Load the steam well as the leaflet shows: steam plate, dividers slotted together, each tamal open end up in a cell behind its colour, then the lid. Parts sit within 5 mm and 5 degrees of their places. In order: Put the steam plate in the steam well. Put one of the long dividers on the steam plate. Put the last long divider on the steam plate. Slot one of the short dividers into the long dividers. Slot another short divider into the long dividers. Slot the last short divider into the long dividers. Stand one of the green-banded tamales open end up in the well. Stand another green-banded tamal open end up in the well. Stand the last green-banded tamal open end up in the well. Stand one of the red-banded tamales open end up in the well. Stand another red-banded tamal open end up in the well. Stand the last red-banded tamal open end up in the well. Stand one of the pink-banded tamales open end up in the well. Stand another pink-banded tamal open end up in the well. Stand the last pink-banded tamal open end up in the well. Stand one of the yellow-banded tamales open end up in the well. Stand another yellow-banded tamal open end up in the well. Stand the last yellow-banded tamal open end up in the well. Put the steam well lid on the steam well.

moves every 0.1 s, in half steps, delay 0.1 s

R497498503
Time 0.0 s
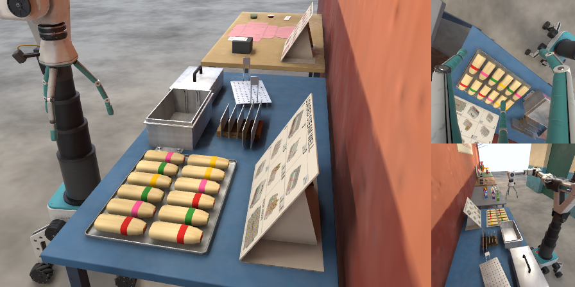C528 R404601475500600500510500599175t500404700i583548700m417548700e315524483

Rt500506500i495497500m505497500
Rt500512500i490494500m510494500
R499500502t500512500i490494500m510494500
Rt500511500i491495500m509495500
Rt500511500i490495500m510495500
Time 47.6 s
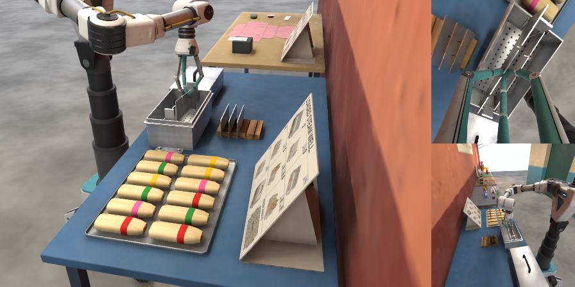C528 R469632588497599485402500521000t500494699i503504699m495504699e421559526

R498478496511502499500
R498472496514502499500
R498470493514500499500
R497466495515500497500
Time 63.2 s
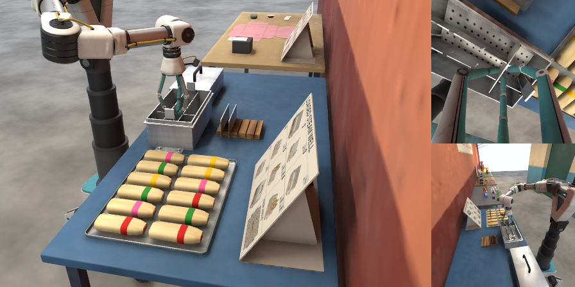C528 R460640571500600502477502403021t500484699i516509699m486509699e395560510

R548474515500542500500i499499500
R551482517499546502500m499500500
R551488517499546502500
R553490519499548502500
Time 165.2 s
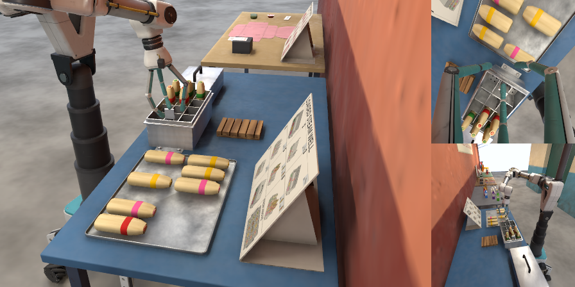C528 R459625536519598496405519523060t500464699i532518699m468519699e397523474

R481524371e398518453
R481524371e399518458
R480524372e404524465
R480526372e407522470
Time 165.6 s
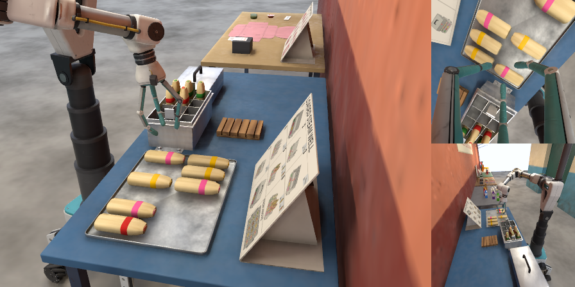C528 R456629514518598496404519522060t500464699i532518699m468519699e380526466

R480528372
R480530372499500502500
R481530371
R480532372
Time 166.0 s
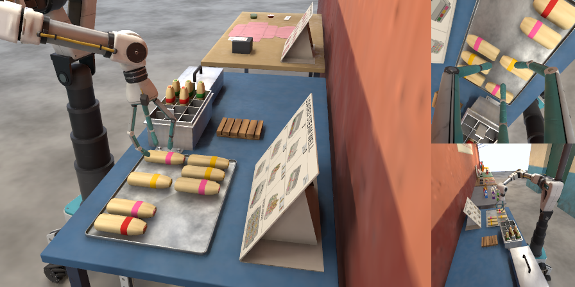C528 R453634492518598496404518522060t500464699i532518699m468519699e365530462

R480532372
R482532374e454522495
R482534374e466520497
R482534374e476520498
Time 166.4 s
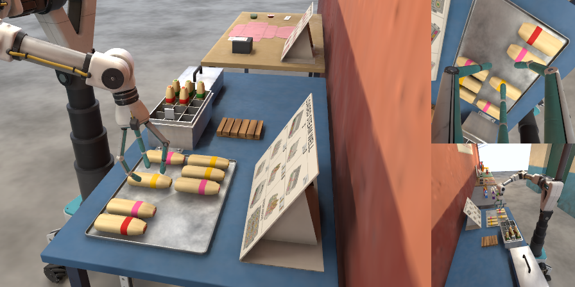C528 R449640470517598496404518522060t500464699i532518699m468519699e356534460

R483536378
R483534388500500500500
R486526412
R490518438
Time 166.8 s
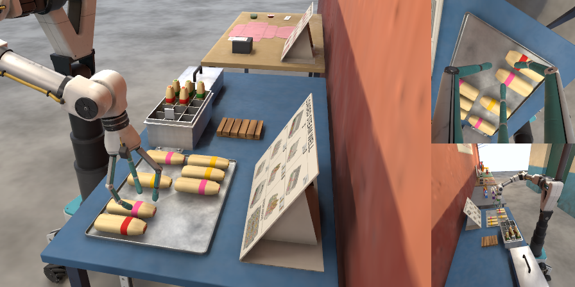C528 R446647449517598496404517522060t500464699i532518699m468519699e353538460

R495508469
R498502487
hold
hold
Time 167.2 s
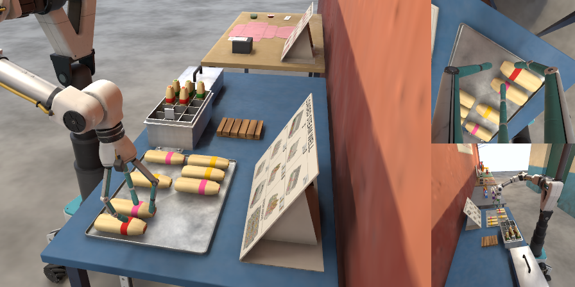C528 R446649443517598496404518522060t500464699i532518699m468519699e353540460

hold
R499506504
R497514503
R496530505
R496540505
R496548505
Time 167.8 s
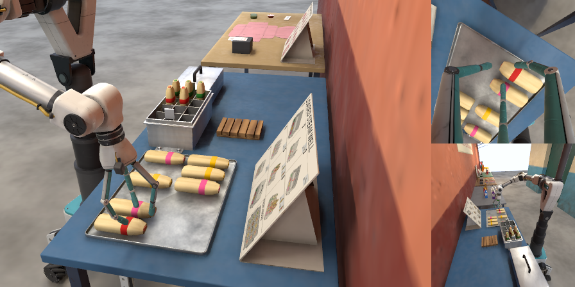C528 R445651443517598496404518522060t500464699i532518699m468519699e353541460

R497548503t500502500i498499500m502499500
R499540502t500504500i496498500m504498500
R500528503m504498500
R499514504t500504500i496498500m504498500
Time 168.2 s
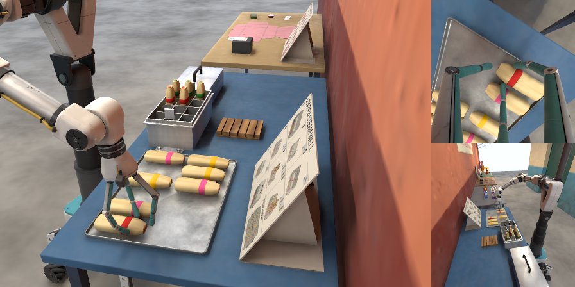C528 R445660443517598496404518522056t500466699i530517699m470518699e356544460

Rt500501500
R497500503t500505499i492496498m508496498
Rt500506499i490495498m509495498
Rt500507499i488495498m511494498
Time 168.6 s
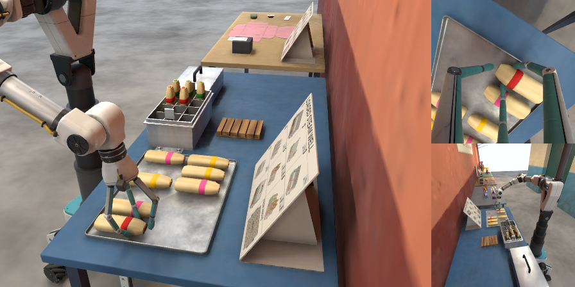C528 R445662443517598496404518522049t500470699i528515699m472515699e356545460

hold
Rt500495502i499503501m502502501
Rt500494502i498503501
Ri498503500m503503500
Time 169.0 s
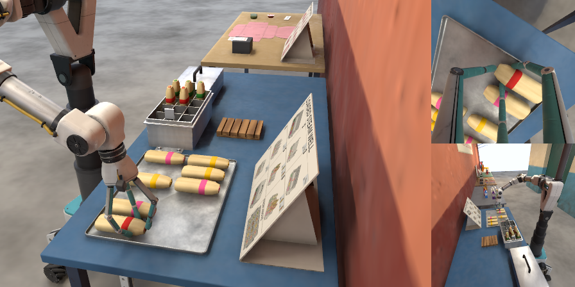C528 R445662443517598496404518522044t500475698i527513699m472513699e356545460

R500496503i497502500
R500482503i496502500m504502500
R500466503m505501500
R500446503i495501500e488474498
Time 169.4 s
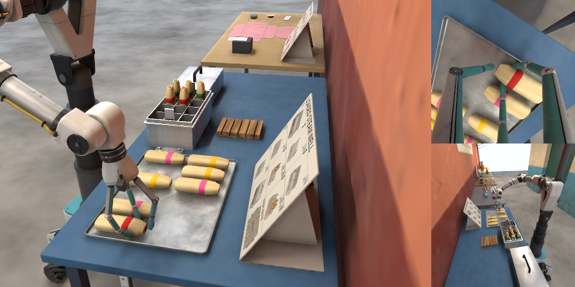C528 R445661443517598496404518522050t500470700i528515700m472516700e356545460

R499432504e487474497
R489424507i494499499m506498499e470470498
R477424509499498502500
R451430514i493498498m506498498
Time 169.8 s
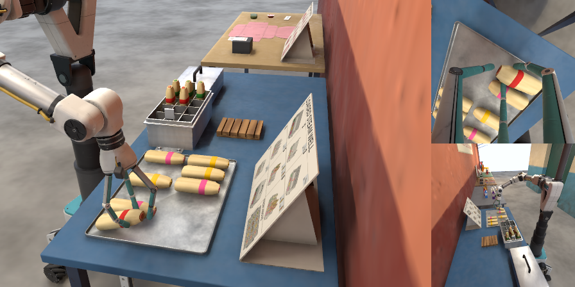C528 R445652443517598496404518522050t500470700i528517701m472517700e353540460

R432442518i493497498m506498498
R419456521m507498498
R419470521
R428482520i493498498
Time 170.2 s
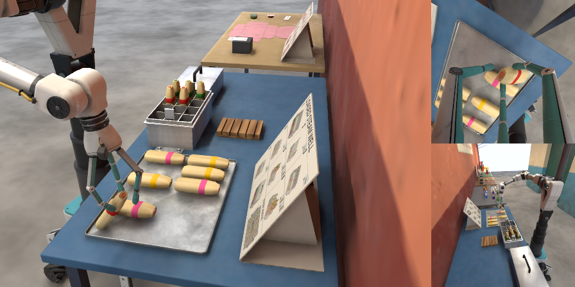C528 R436642445517598495404518522049t500470700i527516700m473515700e340537460

R440492517t500504500i496499499m503500499
R461498512t500506500i499500500m501501500
R482500506t500506500m501501500
Rt500501500
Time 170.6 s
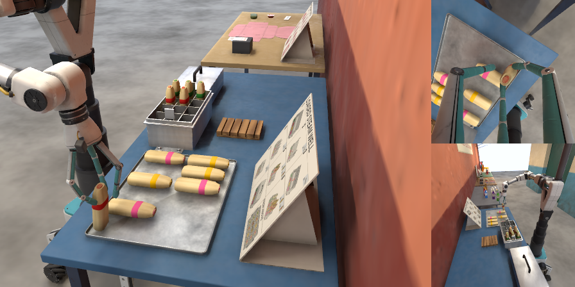C528 R425640448517598495404518522046t500474700i527515699m472515699e329538461

Rt500504498i493497498m507497498
R500498503t500507497i488494497m512494497
hold
hold
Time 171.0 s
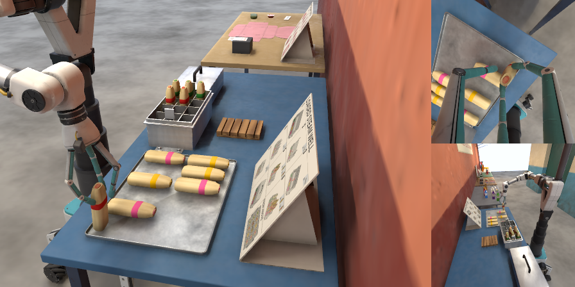C528 R424640448517598496404517521040t500480698i526513699m472513699e329538461

hold
hold
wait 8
R500484503t500504499i484495496m516495496
R499470504t500507498i481493495m520493495
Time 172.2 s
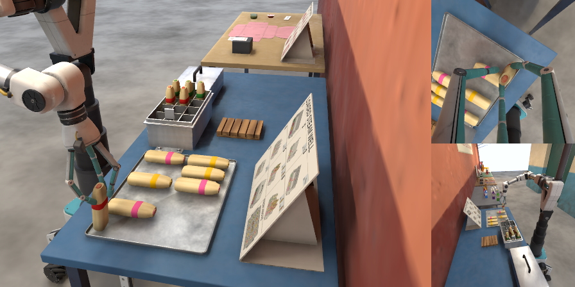C528 R424640448517598496404517522036t500484697i526510699m473511699e329538461

R502456510i481493495m520493495
R506452521
R515446547
R527440573500500500500
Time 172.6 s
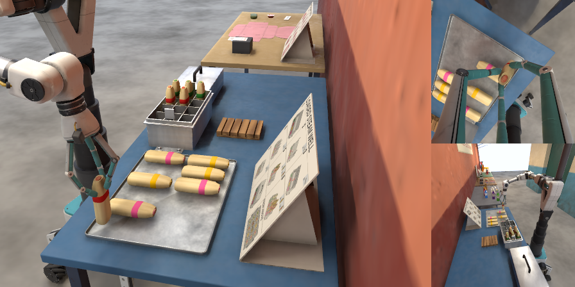C528 R425634449517598496404518522031t500489695i526507699m474509699e328537462

R536436599
R541436612e535478496
R543440619e545474494
R544444621e555468494
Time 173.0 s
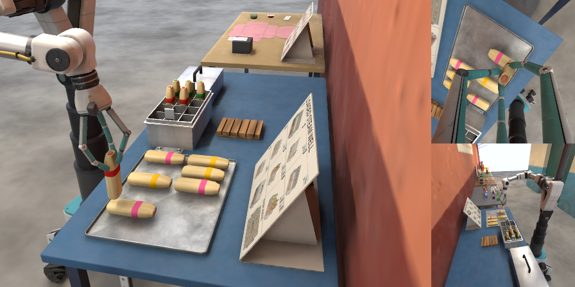C528 R431624465517598495404518522031t500489695i526507699m474509699e331535461

R545446623
R544448624
R547450624
R545452626501500498500
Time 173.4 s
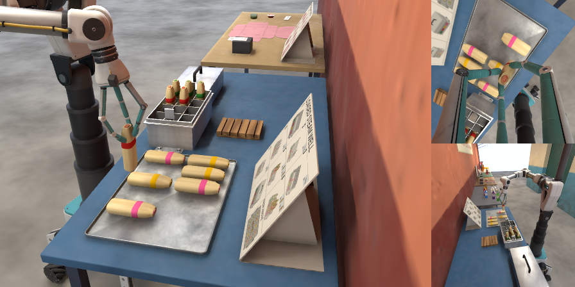C528 R440615487517598495404518522031t500489695i526507699m474509699e346527460

R545454626e587462509
R545456626e595458515
R545456626
R547460627
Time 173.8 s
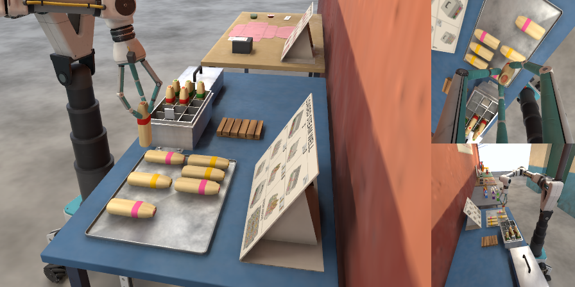C528 R447608505518598495404518522031t500489695i526507699m474509699e359522462

R546462628
R546466628e610462544
R547468630
R547470630
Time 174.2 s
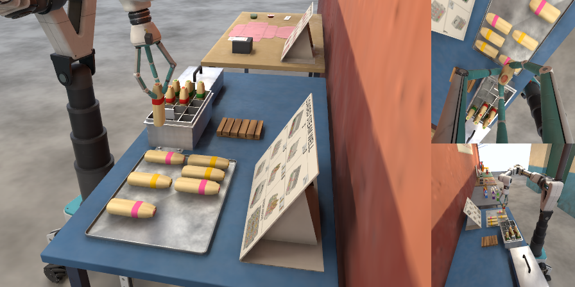C528 R455603526518598495404518522031t500489695i526507699m474509699e378516467

R547474630501500498500i480497495
R547480630
R547484630e601482576
R547490630e599482584
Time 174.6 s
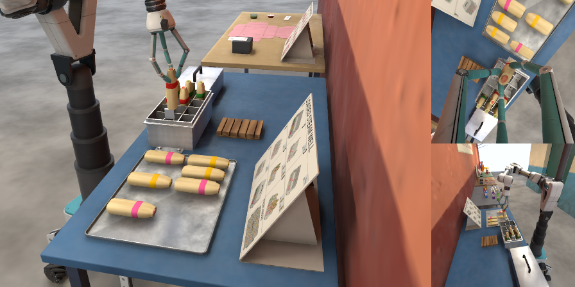C528 R463599548518598496404518522030t500489695i525508699m474509699e398510479

R547496632
R547504632
R547516630
R545528626
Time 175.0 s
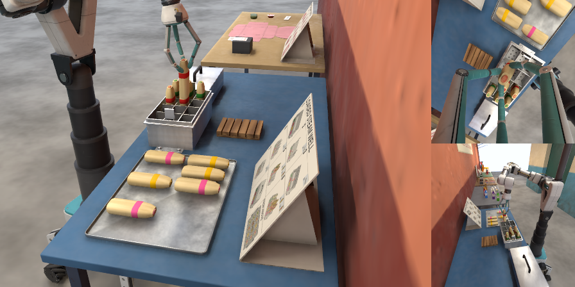C528 R472599569518598496404518522030t500489695i525508699m474509699e416507495

R543542616
R536554602
R527552576500500497500
R515544550
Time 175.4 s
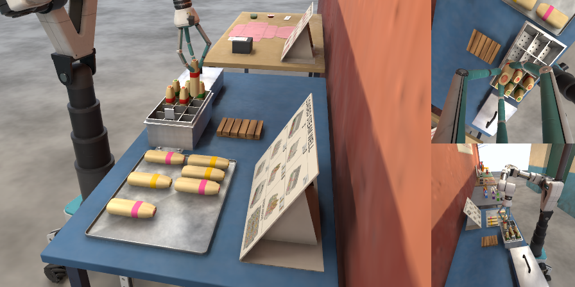C528 R480608590518598496404518522030t500489695i525508699m474509699e431513515

R506524526i481496495
hold
R499502504501500498500
hold
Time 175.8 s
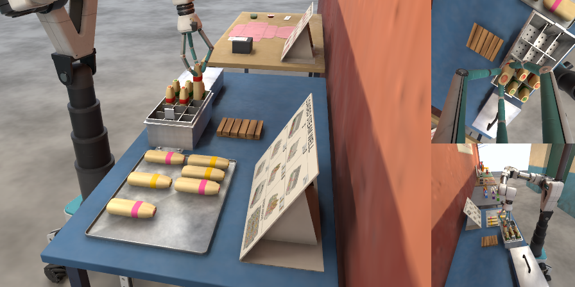C528 R481611593519598495404519522030t500489695i526507699m474509699e433515518

hold
hold
R493522505500504500500
R489548507500506500500
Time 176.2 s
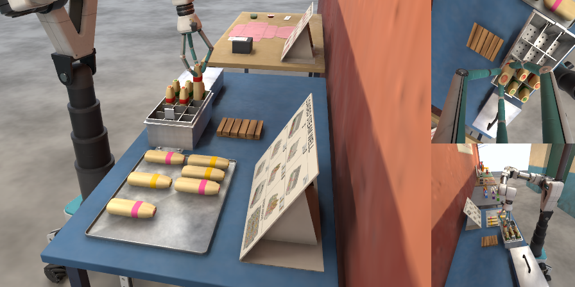C528 R481611592519598496404519522030t500489695i526507699m474509699e433515517

R489582507e515538516
R493596505
R497596503
R497580503
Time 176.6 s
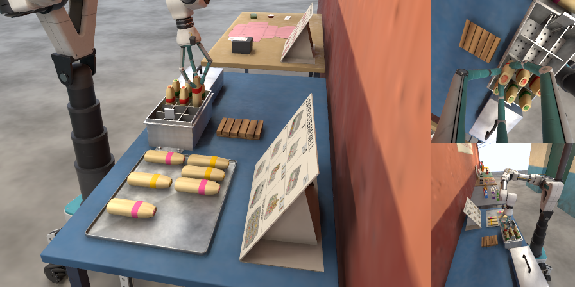C528 R479625593519598495405519525030t500489695i526507699m474509699e435520519

R499554502
R497532503
R499514502
hold
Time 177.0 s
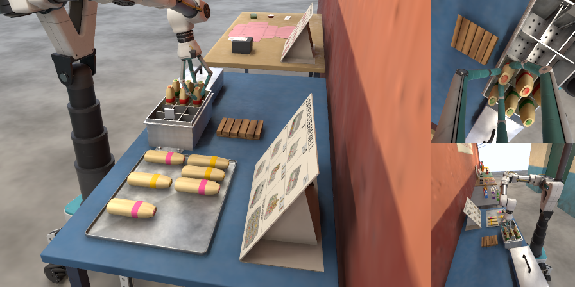C528 R479634593519598496405519525030t500489695i526507698m474509699e437527520

R499502502i481497495
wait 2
R502502501i490499498m510498498
Rt500501500i500500501m500500501
R502502501t500499500i501500500m499501500
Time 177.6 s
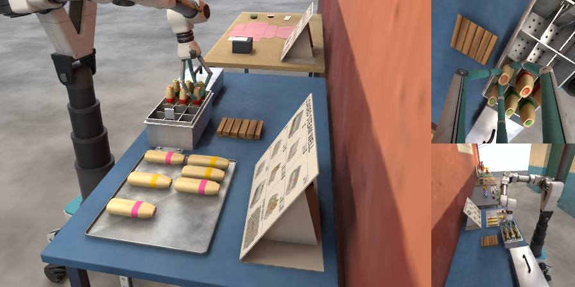C528 R480634593519598496405519525031t500489695i526507698m473508699e437527520

Rt500498500i501501500m499501500
Rt500497500i501501499m499501499
Rt500497500i502502500m498502500
Rt500485502i506508500m494507500
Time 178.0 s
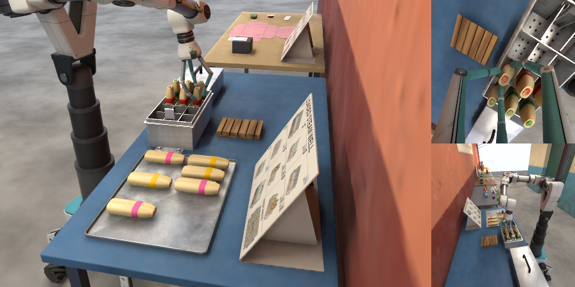C528 R480634593519598496405519525037t500486695i529508698m471510698e437527520

R500496503t500482503i506509501m493510501
R500484503t500485503i502507501m494510501
R500468503t500492502
R500448500t500495501m499502500
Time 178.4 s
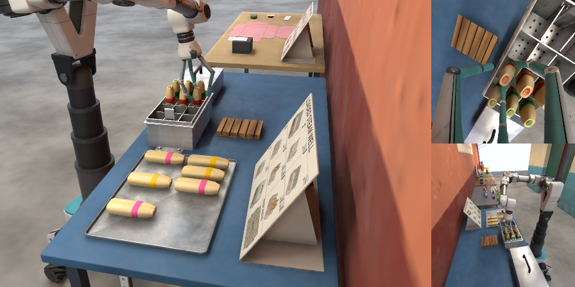C528 R480633593519598496405519525061t500468699i533517699m465521699e437527520

R500434494m500499500
R504434474i499500500m501498500
R506446447m503498500
R512464413499500502500m504498500
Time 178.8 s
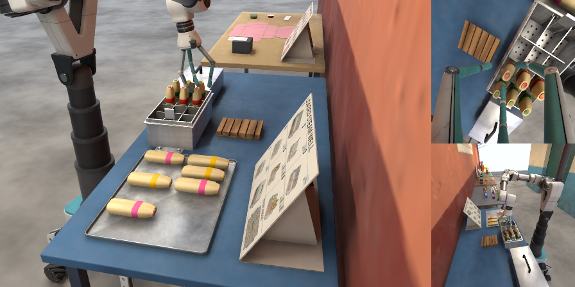C528 R480624590519598496405519525063t500464699i532518699m464520699e435522518

R512482387
R514498373m502499500e445500408
R515508368e442506411
R517516367e441514415
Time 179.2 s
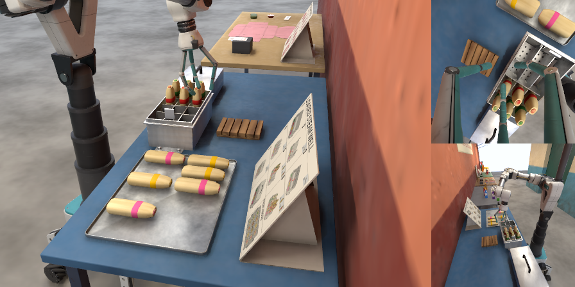C528 R482621572518598495405519525060t500464699i532518699m468519700e427520505

R515522368499498502500e441522421
R517526370e442528427
R515530371e445526438
R515534371
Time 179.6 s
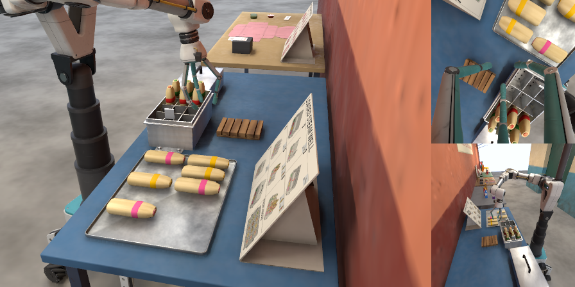C528 R485625549518598496405518524060t500464699i532518699m468519700e418522491

R517536372
R516538374500498500500
R516542374
R516546374
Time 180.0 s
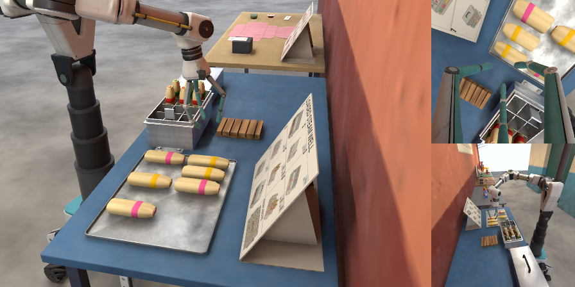C528 R488631527517598496404518523060t500464699i532518699m468519700e409527482

R516546374
R514548375
R515550378e474540481
R515550384500498500500
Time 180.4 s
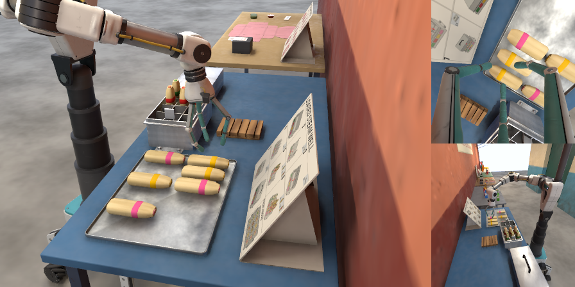C528 R491639505517598496404518523060t500464699i532518699m468519700e402535476

R514548391
R510540414
R507528440
R503514469
